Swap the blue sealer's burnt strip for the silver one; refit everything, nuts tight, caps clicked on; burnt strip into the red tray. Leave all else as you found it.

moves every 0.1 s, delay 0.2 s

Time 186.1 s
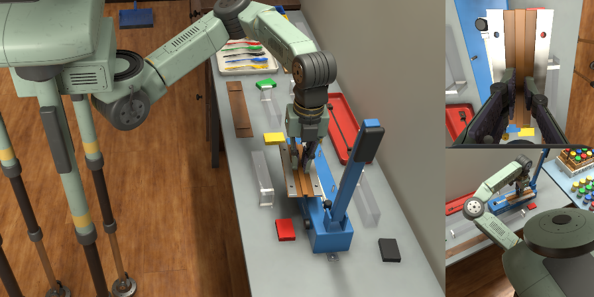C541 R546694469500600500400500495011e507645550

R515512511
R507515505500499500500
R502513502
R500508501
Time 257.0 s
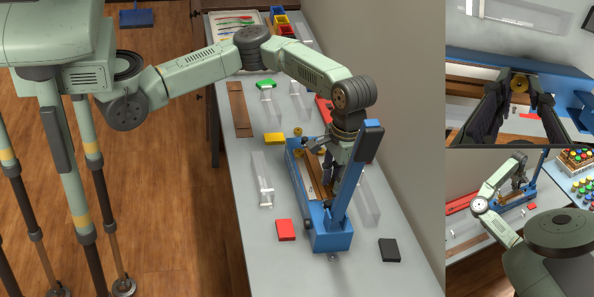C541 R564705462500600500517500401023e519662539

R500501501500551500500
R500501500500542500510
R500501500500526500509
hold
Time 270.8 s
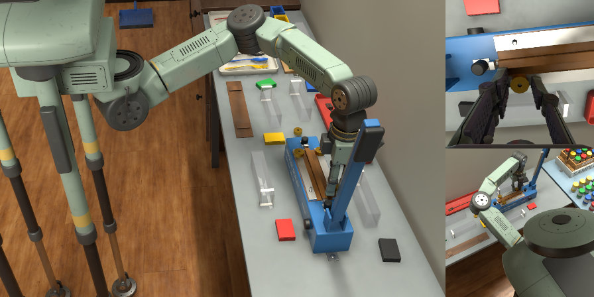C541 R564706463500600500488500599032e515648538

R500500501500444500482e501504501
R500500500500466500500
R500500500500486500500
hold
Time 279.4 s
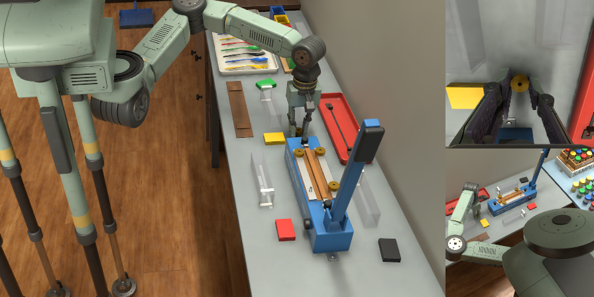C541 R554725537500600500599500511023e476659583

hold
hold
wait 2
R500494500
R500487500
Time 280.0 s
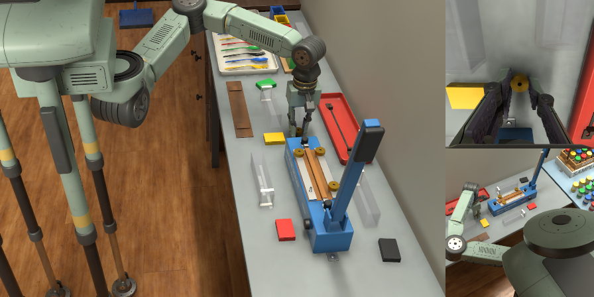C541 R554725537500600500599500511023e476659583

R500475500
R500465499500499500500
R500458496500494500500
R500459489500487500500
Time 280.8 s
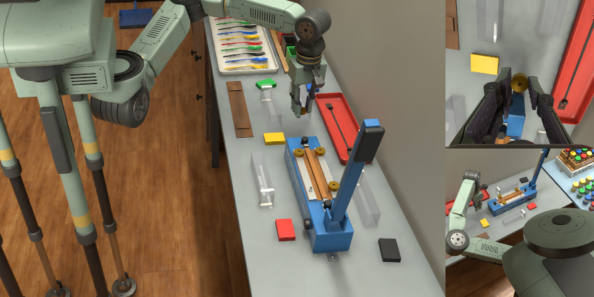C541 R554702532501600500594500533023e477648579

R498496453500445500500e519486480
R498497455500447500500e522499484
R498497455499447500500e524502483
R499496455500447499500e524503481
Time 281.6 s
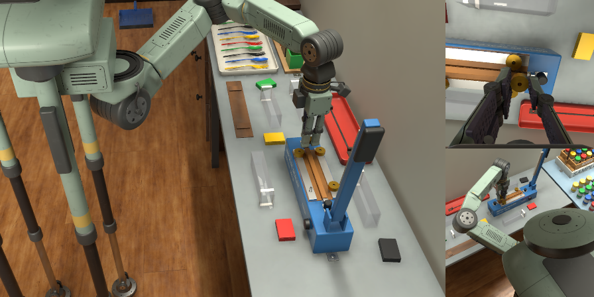C541 R552697493500600501469499595023e495642562

R498496453500446500500e526507470
R499497454500447500500e521500468
R499504465499457500500e512494475
R499511476499470499500e507496484
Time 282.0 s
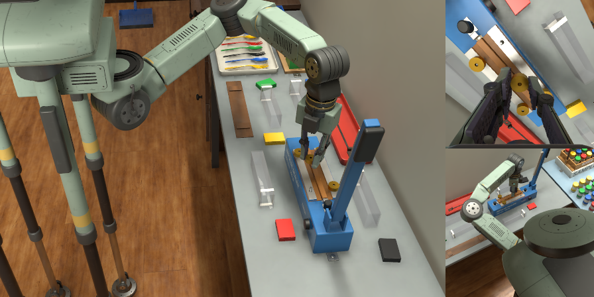C541 R551695473500600500410500545023e507644550

R499515487499483499500
R500514495
R500509500
hold
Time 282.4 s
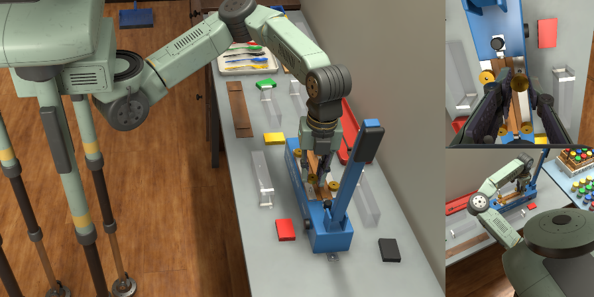C541 R551699461500600500400500499023e511643542

hold
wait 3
R501499501
hold
hold
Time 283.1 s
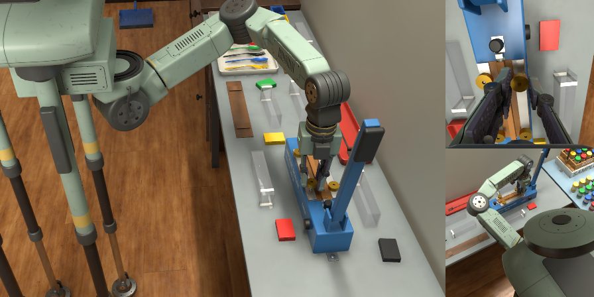C541 R551701461500600499400500499023e511644543

hold
R499504499
R499507499
R499509500
R499509500
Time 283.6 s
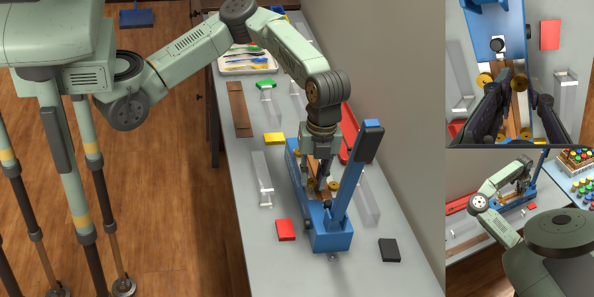C541 R551702461500600499400500499023e511645543

hold
R500502500500500501500
R499501500
hold
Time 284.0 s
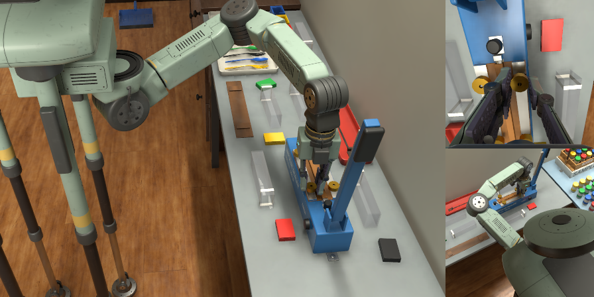C541 R551705461501600500400501499023e511645543

R499501500500503501500
R500501500500517501500
R500501500500533501500
R500501500501546500500
R500501500501554500500
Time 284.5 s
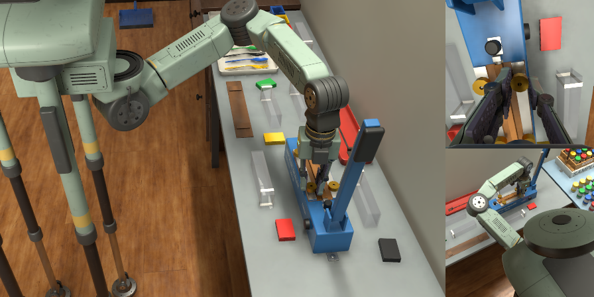C541 R551705461500600500400501508023e512646543

R500501500500559501500
R500501500500560501500e507519500
R500501500500558500500
R500501500500560500500
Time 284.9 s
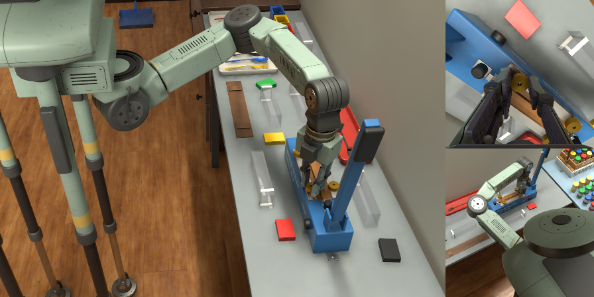C541 R551705461500600500432500574023e514652543

R500501500500559500500
R500501500500560500500
R500501501500559500500e500501500
R500501501500558500500
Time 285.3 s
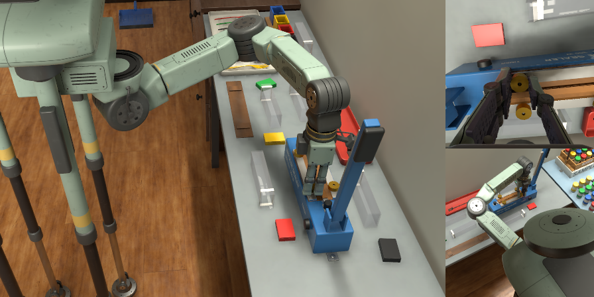C541 R551705461500600500522500598023e516659543

R500501501500558500500
R500501501500558500500e500500500
R500501501500559500500e498494501
R500501501500559499500
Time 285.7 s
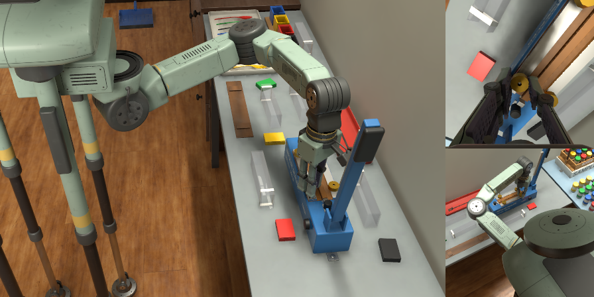C541 R551705461500600500582500557023e517660543

R500501502500559499500
R500501502500558500500e499497501
R501501501501558500500
R501501501501558499500
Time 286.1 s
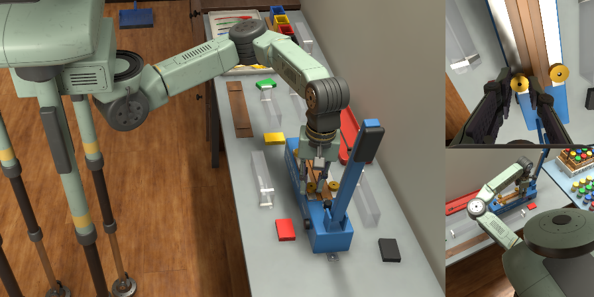C541 R551705461500600499593500464023e516660543

R501501501500558500500e499499501
R501501501500559500500e498495501
R501501501500558499500
R501501501500559499500e500500500
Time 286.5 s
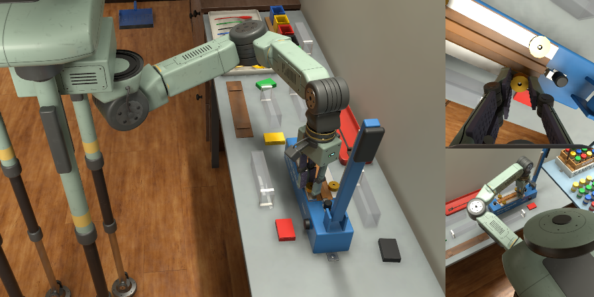C541 R551705461500600500536500407023e516659543

R501501501500559500500e499495500
R501501501500556500500
R501501501500552500500
R501501500500542500510
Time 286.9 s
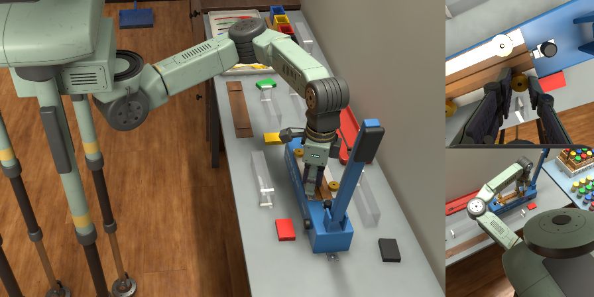C541 R551705461500600500462500407023e516659543

R501501500500524500509
R500500500500509500500
R500499500
hold
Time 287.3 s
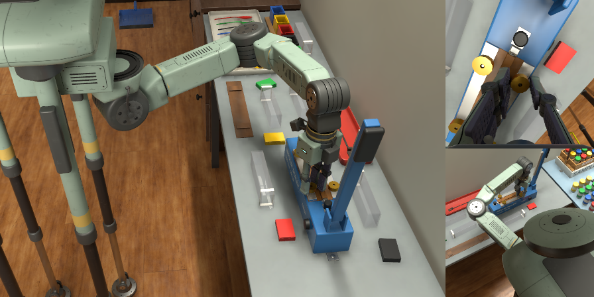C541 R551705461499600500416500446032e517662543

hold
R500500500500476500500
R500500500500452500500
R500500500500441500500
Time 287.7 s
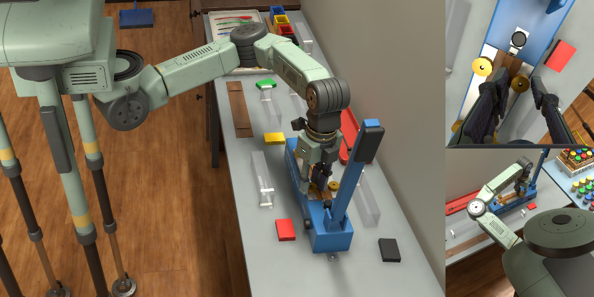C541 R551705461500600500418500443032e517662543

R500500500500439500500
R500500500500438500500
R500500500500440500500
R500500500500439500500
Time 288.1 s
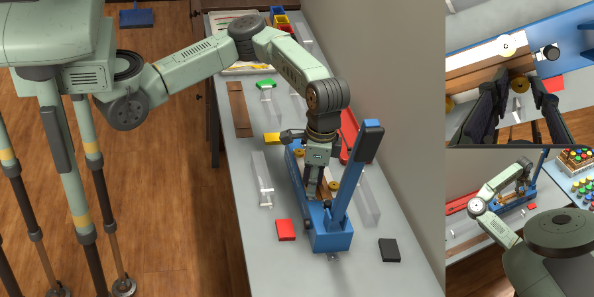C541 R551705461500600500490500401032e516657543

R500500500500439500500
R500500500500439500500
R500499500500438500500e498494499
R500499500500438500500
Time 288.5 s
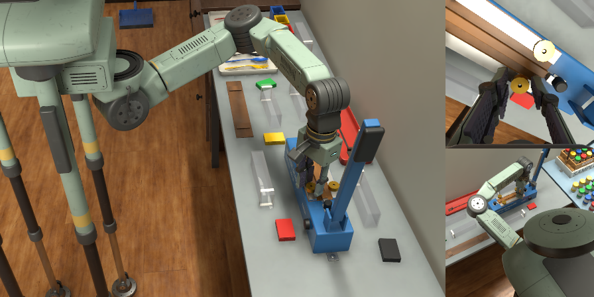C541 R551705461500600500571500429032e514651543

R500500500500439500500e500500500
R500500500500439500500e500501501
R500500500500439500500e500500500
R500500500500439500500e500502501
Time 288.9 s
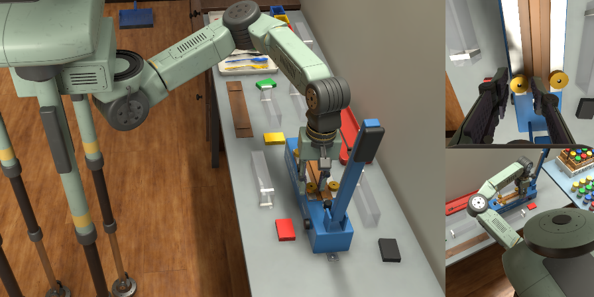C541 R551705461500600500597500522032e513649543

R500500500500439500500
R500500500500438500500e501503501
R500499500500439500500
R500501500500440500500e501503500
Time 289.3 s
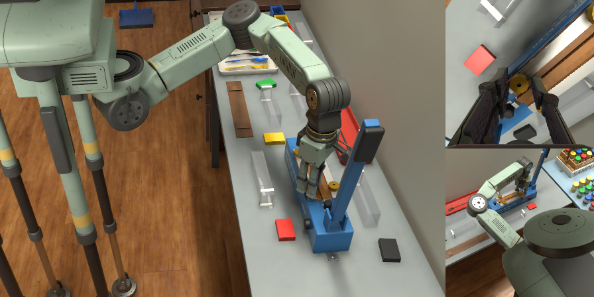C541 R551705461500600500543500590032e513648543

R500500500501438500500e500502501
R500500500500440500500
R500499500500445500482e500501501
R500500500500466500500
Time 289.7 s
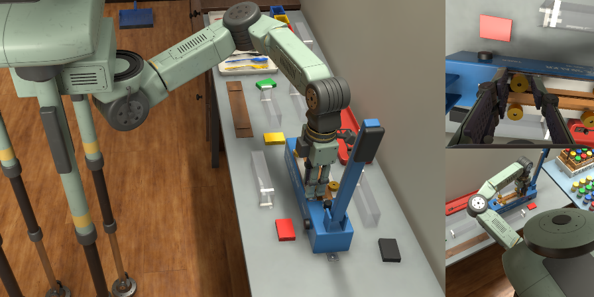C541 R551705461500600500466500594032e513649543

R500501500500487500500
hold
hold
hold
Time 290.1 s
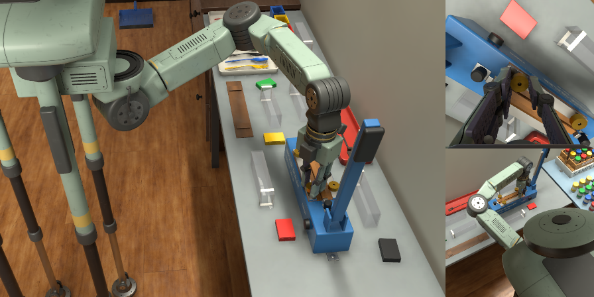C541 R551705461500600500431500572023e513649543

R500500500500504500500
R500500500500522500500
R500500500500541500500
R500500500500554500500e506517501
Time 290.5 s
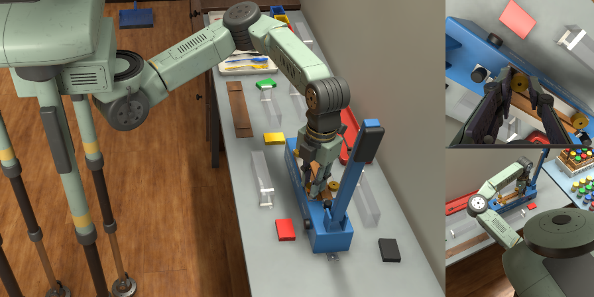C541 R551705461500600500435500576023e513649543

R500500500500559500500
R499500500500560500500
R499500500500560500500
R499500501500561500500
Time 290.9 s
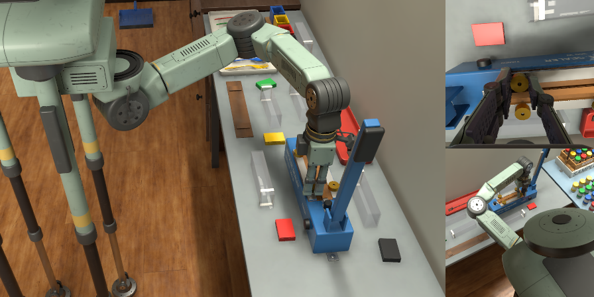C541 R551705461500600500520500598023e515656543

R499500501500561500500e500501500
R499500501500562500500
R500500501501561500500
R500500501501561500500e501502499
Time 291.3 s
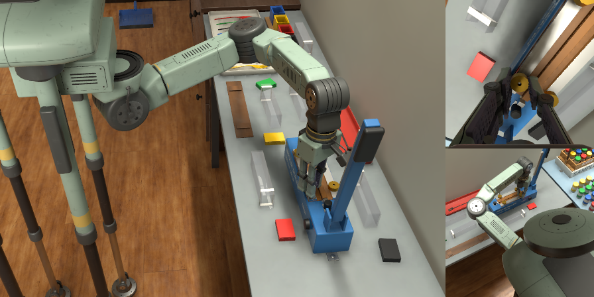C541 R551705461500600499589500546023e516659543

R500500502501562500500e498494501
R500500502500561500500
R500500502500562500500e501504500
R501500502501560500500e499496500
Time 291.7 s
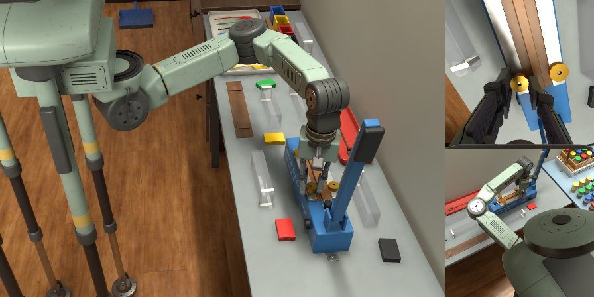C541 R551705461500600500595500469023e516659543

R501500502501561499500
R501500502500561499500e500502501
R501500501500560500500e498495501
R501500501500560500500
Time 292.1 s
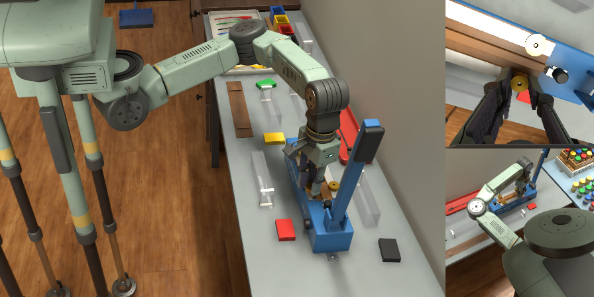C541 R551705461500600500525500403023e517660543

R501500501500561499500
R501500501500558499500
R501500501500550499510
R501500500500531500509
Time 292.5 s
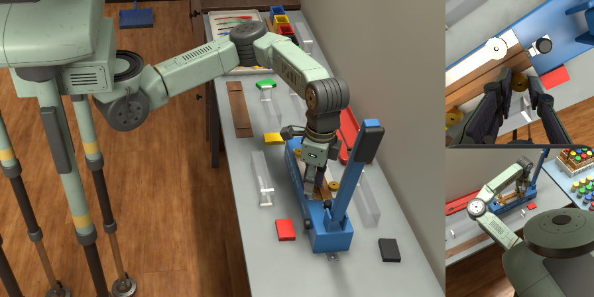C541 R551705461500600500441500419023e517662543

hold
R500500500
R500500500
hold
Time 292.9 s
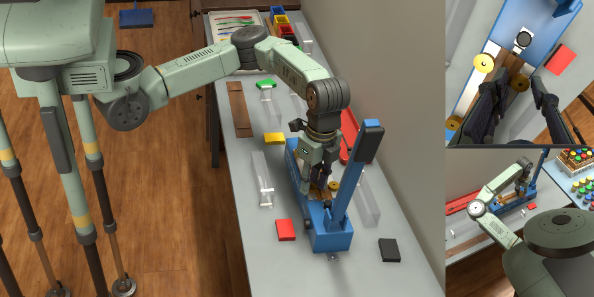C541 R551705461500600500422500438032e517664543

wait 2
R500500500500476500500
R500500500500452500500
R500500500500441500500
R500499500500440500500
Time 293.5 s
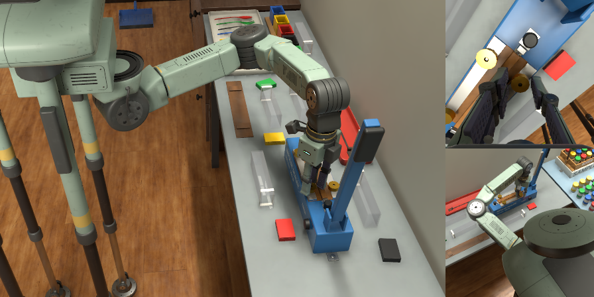C541 R551705461500600500438500421032e517663543

R500500500500439500500
R500500500500440500500
R500500500500439500500
R500500500500439500500
